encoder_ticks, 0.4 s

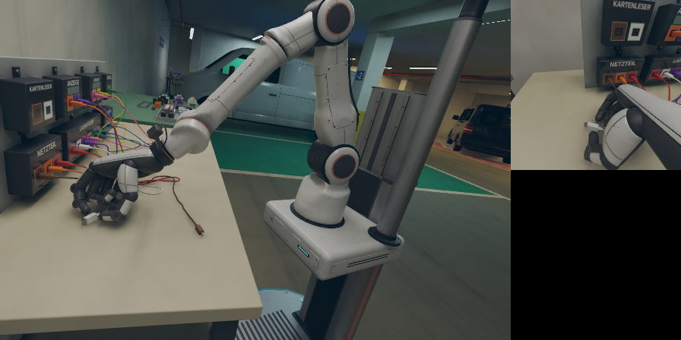R joints 12 14 129 -6 -12 57, 657 -72 857, 37 37 -85, 71 -71 0, 13, tips 24 42 155, 25 91 157, 9 61 105, -14 57 94, -30 55 85. Torso joints 448. Base. Camera 647 534 1210, -50 -80 -31, -86 47 18
2189,2206,3515,1974,1911,2693,13,24,42,155,25,91,157,9,61,105,-14,57,94,-30,55,85,448,0,0,2048

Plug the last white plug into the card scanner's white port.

2189,2229,3518,2003,1880,2679,13,24,42,155,25,91,157,8,62,106,-14,57,93,-30,55,85,448,0,0,2048
